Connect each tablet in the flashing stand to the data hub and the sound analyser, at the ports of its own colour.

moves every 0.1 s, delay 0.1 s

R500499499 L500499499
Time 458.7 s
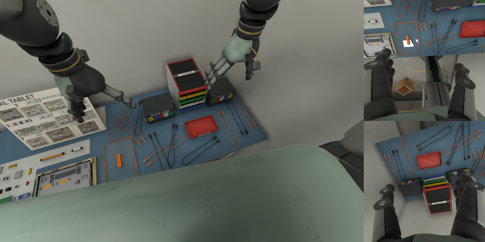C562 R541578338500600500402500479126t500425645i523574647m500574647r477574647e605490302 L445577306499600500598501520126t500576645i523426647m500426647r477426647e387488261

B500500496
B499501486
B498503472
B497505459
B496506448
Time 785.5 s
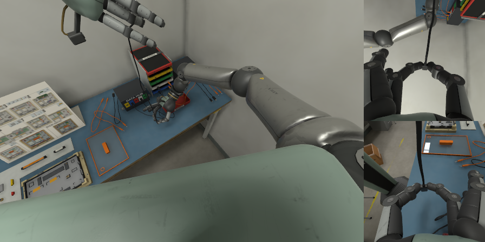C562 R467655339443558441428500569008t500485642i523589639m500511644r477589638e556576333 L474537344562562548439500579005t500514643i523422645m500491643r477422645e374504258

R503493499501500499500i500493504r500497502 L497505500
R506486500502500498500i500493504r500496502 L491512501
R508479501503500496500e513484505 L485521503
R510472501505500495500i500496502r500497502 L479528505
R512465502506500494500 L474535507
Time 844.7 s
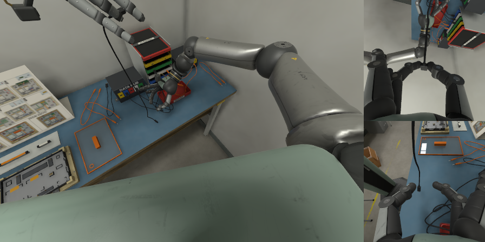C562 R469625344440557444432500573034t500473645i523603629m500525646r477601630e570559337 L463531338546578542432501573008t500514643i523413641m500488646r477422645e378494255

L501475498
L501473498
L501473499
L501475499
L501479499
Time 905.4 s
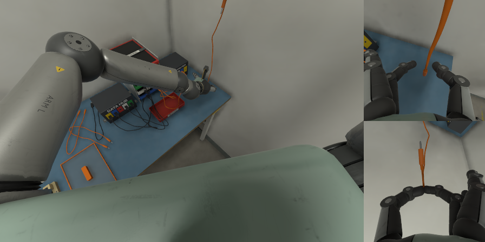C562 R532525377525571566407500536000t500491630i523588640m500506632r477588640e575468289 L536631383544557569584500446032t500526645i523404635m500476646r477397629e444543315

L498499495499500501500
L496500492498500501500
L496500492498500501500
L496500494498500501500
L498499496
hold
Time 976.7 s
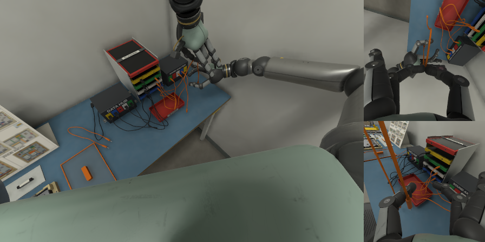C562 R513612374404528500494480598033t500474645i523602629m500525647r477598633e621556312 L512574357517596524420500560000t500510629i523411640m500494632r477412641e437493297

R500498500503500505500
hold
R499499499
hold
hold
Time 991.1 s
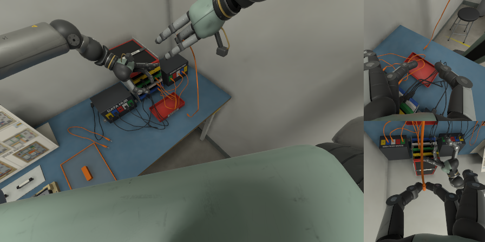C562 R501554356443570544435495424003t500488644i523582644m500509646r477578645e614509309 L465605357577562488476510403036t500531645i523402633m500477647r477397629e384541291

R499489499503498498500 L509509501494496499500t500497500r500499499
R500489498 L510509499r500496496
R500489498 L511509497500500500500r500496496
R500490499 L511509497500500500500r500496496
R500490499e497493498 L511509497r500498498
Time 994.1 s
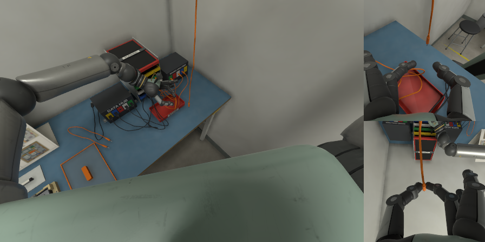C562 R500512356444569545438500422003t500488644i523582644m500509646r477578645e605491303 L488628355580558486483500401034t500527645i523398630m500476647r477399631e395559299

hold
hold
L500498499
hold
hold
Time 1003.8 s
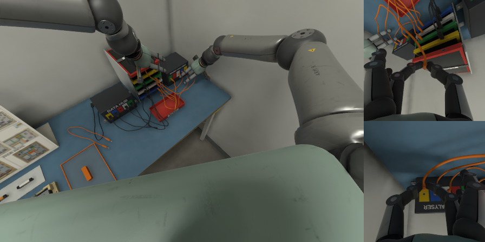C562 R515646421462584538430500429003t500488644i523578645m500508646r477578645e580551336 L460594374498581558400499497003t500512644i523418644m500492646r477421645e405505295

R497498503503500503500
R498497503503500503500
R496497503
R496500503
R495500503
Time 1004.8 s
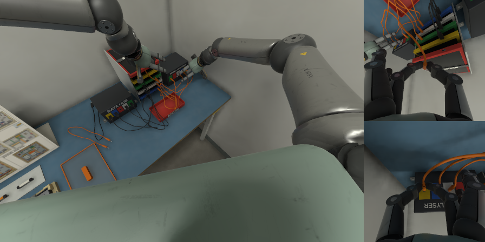C562 R511646426458581542430500429003t500488644i523578645m500508646r477578645e577554336 L460594374498581558400499497003t500512644i523418644m500492646r477421645e405505295

R497498501
hold
hold
hold
R497497501
R496497502
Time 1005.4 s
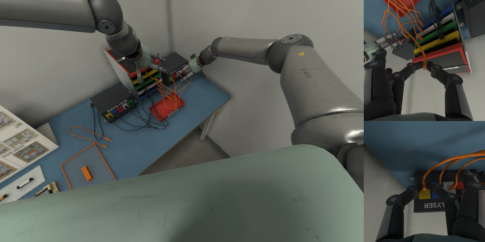C562 R510646426458581541430500429003t500488644i523578645m500509646r477578645e576554336 L460594374498581558400499497003t500512644i523418644m500492646r477421645e405505295

R495496502
R494496502
hold
R496496501 L499500499
hold
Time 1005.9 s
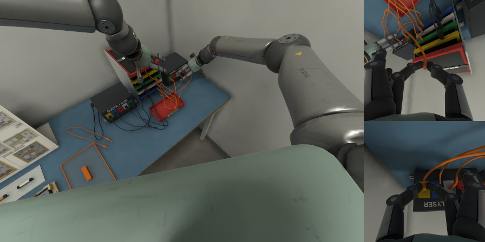C562 R509645427458581541430500429003t500488644i523578645m500509646r477578645e574554337 L460594374498581558400499497003t500512644i523418644m500492646r477421645e405505295

hold
R497498501t500515493m500477487
R498499501t500512495m500481491
Rt500504499m500493498
R498498500t500499500m500501500
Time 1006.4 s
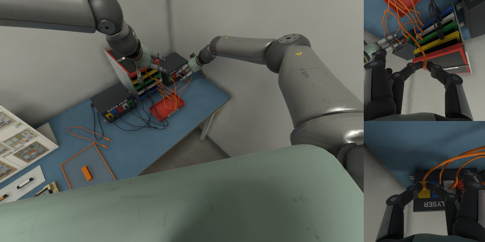C562 R509646427458581541430500429003t500488644i523578645m500509646r477578645e574554337 L460594374498581558400499497003t500512644i523418644m500492646r477421645e405505295

hold
Rt500499500
Rt500499500m500500499
Rt500497500m500502500
Rm500503500
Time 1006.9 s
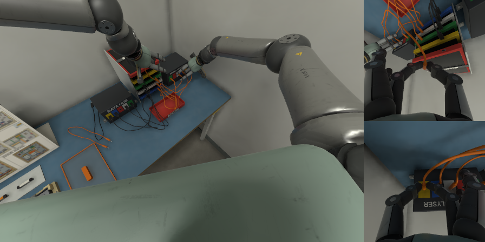C562 R509645427458581541430500429007t500486645i523578645m500510646r477578645e574554337 L460594374498581558400499497003t500512644i523418644m500492646r477421645e405505295

Rt500498499
Rt500500499
R499498499t500501499m500503500
R500496498t500501500
R502493496t500500501i500525484m500501501r500524484
R505492493t500503501m500497501e505492500
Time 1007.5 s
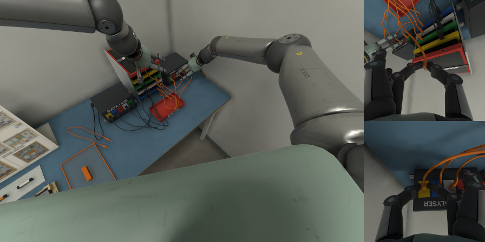C562 R509645427458581541430500428011t500484644i523578645m500513646r477578645e575554336 L460594374498581558400499497003t500512644i523418644m500492646r477421645e405505295

R508492490499500499500i500520486
R512495488t500504500m500495500
R513498488t500505500m500494500
R510503490499500499500t500505500m500494500
R505506494t500505500 L500499499
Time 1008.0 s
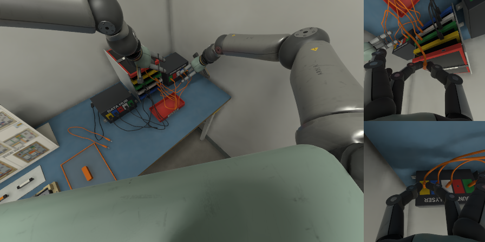C562 R514643423459581541430500429003t500488645i523602629m500509647r477602630e582550335 L460594374498581558400499497003t500512644i523418644m500492646r477421645e405505295

R501508497t500505500
R499508499t500505500m500494499
R497506501t500506500
R496503503t500506499
R494500504t500505498m500494498
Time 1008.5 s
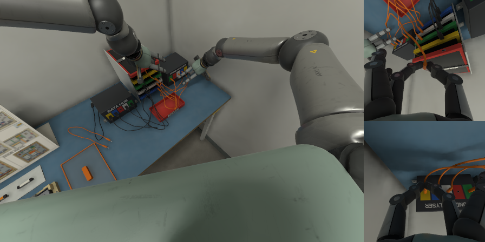C562 R515646422459582540430500429000t500492646i523602629m500505647r477602629e582552335 L460594374498581558400499497003t500512644i523418644m500492646r477421645e405505295

R492499505t500511495i500496503m500485493r500497503
R491499506t500516491i500494505m500477487r500495505
R490497507t500519489i500494505m500472483r500494505
R488495508i500494505r500494505
R486493509i500494505m500473484r500494505
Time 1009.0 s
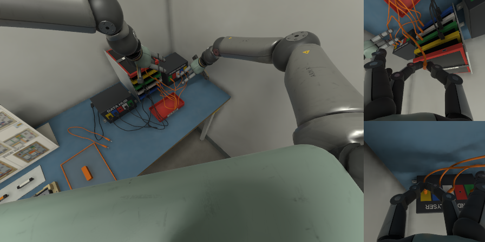C562 R513646424460583539430500429000t500493646i523598633m500504647r477598633e577553337 L460594375498581558400499497003t500512644i523418644m500492646r477421645e405505295

R487494508t500519490i500493505r500493505
R488495507t500517492i500493504m500475487r500493505
R489496507502499501500i500493504m500476487r500496503
R490497506t500517491i500493504m500475486r500496502
R495498503t500518491i500493504m500474486r500498501
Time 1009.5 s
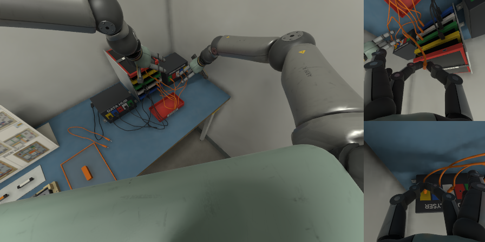C562 R512646425460583539430500428000t500493645i523588640m500504646r477590640e575553338 L460594375497581558400499497003t500512644i523418644m500492646r477421645e404506296

R500499499t500519490i500493504m500473485
R500499499i500494503r500497502
R499499500r500496502
Ri500497501
hold
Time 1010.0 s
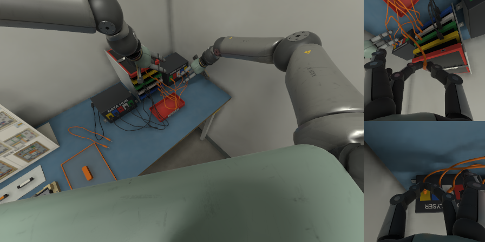C562 R514646424459582540430500428000t500493645i523579644m500504647r477585642e579552336 L460594375498581558400499497003t500512644i523418644m500492646r477421645e405505295

Rr500497501
Rr500497501
hold
R499499500t500513493i500507497m500481489r500505498
Rt500502497i500514492m500496496r500513492
R500497499t500494499i500521487m500507499r500517489
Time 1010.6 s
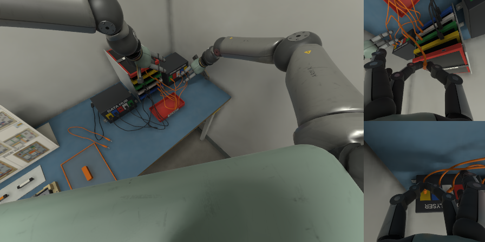C562 R514646424459582540430500428000t500493645i523579645m500504647r477581644e579552336 L460594375498581558400499497003t500512644i523418644m500492646r477421645e405505295

R501495497t500493500m500508500r500516488
R502488496i500511492m500508501
R503481494i500507495r500507495
R504472492499500499500m500502500
R505467490
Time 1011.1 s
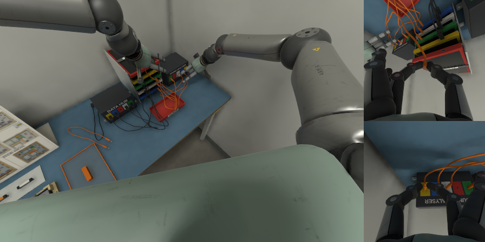C562 R515642422459582540430501428008t500487645i523600631m500513646r477601630e583549335 L460594374498581558400499497003t500512644i523418644m500492646r477421645e405505294

R505462489499500499500m500499500e512476496
R507462488e511474495
R506462487499498499500e511477494 L501499499500499500500
R506462483498496498500 L502499500500497500500
R506464477498491497500 L505500500499493500500
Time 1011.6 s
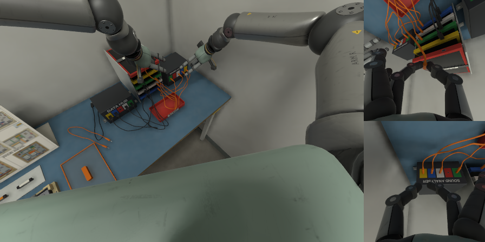C562 R518622417460583538431501427009t500486645i523602629m500513646r477603629e591536332 L460594374497581558400499496003t500512644i523418644m500492646r477421645e406505295

R505464472498486496500 L508501501498490500500
R504465464498481495500 L512501503498486499500
R504465458497477495500 L514501503498483499500
R504466456497474496500 L515501503499482500500
R503466455498473497500e508476487 L515501504499481501500
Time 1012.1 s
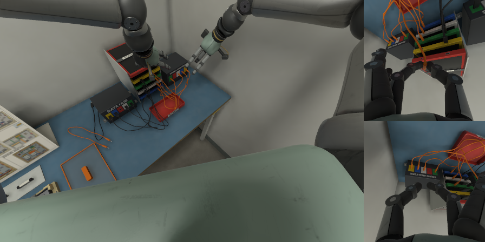C562 R521603400458587524455503411009t500486645i523602629m500513646r477603629e600523325 L465594376486583554403500475003t500512644i523418644m500492646r477421645e418506301

R503466455498473499500e508477486 L514503504500481501500e547504511
R503467457498474500500 L513506504501482500500e548501506
R503470460498476500500 L510513505501483501500e542509506
R501475466499480501500 L506520506501486501500e535520509
R500482476499485501500 L502528506501490500500
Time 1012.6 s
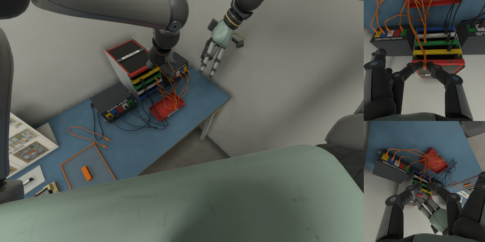C562 R524585377454589500502501400009t500486645i523602629m500513646r477603629e606512317 L472598380467583546418499443003t500512644i523418644m500492646r477421645e442508307

R499489485499490500500 L499531506501494500500
R498493491499495500500 L496531505501497500500
R499496494499497500500 L495529504
R500498497500499500500 L496522502
L497515500500500500500
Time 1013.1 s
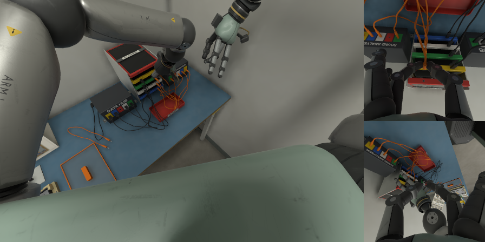C562 R524580369454588491518500402009t500486645i523602629m500513646r477603629e607509314 L472614383462582543425499434003t500512644i523418644m500492646r477421645e449521311

L498507499
hold
L499499499
hold
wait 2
L498497500501500500500
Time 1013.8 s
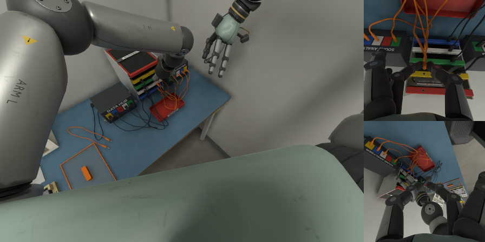C562 R524579369453588491518500402009t500486645i523602629m500513646r477603629e607509315 L471619384462582543425499434003t500512644i523418644m500492646r477421645e449524312

L496494502
L495493503501500500500
L495494503501500500500
L496497502
L496500501
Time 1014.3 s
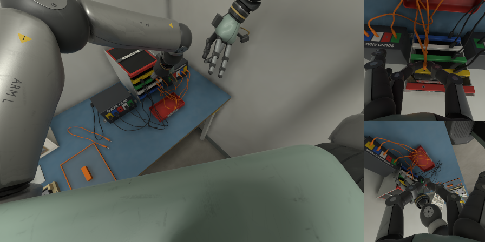C562 R524580369453588491518500402009t500486645i523602629m500513646r477603629e607509315 L470616385462581544425500434003t500512644i523418644m500492646r477421645e448523312

L497501501
L497501501
L496501501
L495500502
L496499502
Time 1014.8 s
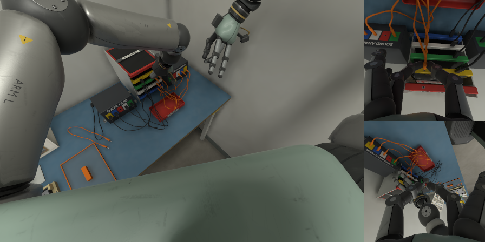C562 R524580369453588491518500402009t500486645i523602629m500513646r477603629e607509315 L468617387462581544425500434003t500512644i523418644m500492646r477421645e448524312

L496499502
L496499502
L496499501
hold
hold
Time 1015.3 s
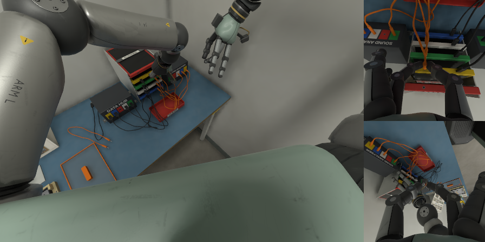C562 R524579369453588492518500402009t500486645i523602629m500513646r477603629e607509315 L467617388462581544425500434003t500512644i523418644m500492646r477421645e447524312

L496499501501500501500
L495498501
L495498501
L494498501
hold
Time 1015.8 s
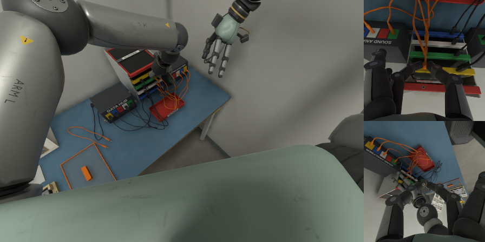C562 R524580369453588491518500402009t500486645i523602629m500513646r477603629e607509315 L467617388461581544424500435003t500512644i523418644m500492646r477421645e447524312

hold
hold
L495499502t500484492m500523488
L494499503
hold
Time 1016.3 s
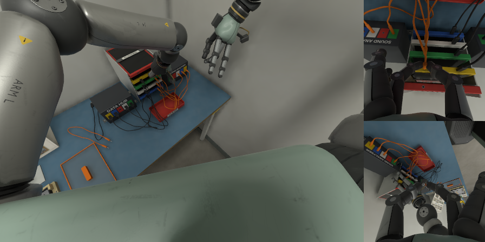C562 R524579369453588491518500402009t500486645i523602629m500513646r477603629e607509315 L466617389462581544424500435003t500512644i523418644m500492646r477421645e447524312

hold
L496499501
L498499500t500488495m500518491
L498499499t500496499m500507498
Lt500501500m500500501
Lm500499500
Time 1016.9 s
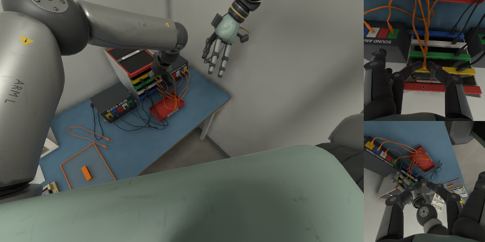C562 R524580369453588491518500402009t500486645i523602629m500513646r477603629e607509315 L466617389461581544424500435003t500512644i523418644m500491646r477421645e447524312

Lt500501499
Lm500500499
Lt500502500m500499499
Lt500502500
L500498498
L501496497t500501500
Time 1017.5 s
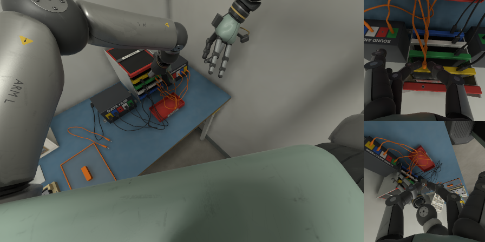C562 R525580369453588491518500402009t500486645i523602629m500513646r477603629e607509315 L466617389461581544425500434009t500515644i523418644m500488646r477421645e447524312

L502493496t500500501i500479485m500501500r500477484
L504492493t500497501m500504501
L507493490499501499500
L508495486t500496500m500504500
L508497485t500495500m500506500
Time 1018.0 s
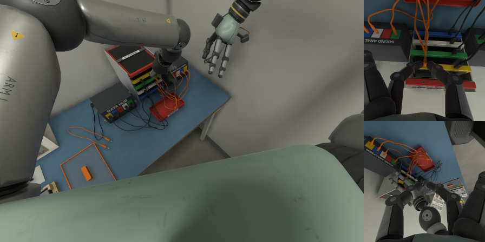C562 R525580369453588491518500402009t500486645i523602629m500513646r477603629e607509315 L469614386462581544424500435005t500513645i523399630m500491647r477399630e447522311

L506501488499501500500t500495500
L504506493t500495500
L501509497t500497500m500502499
L498509500t500495498i500501501m500509496r500501501
L496505502t500490495i500505504m500518491r500503503
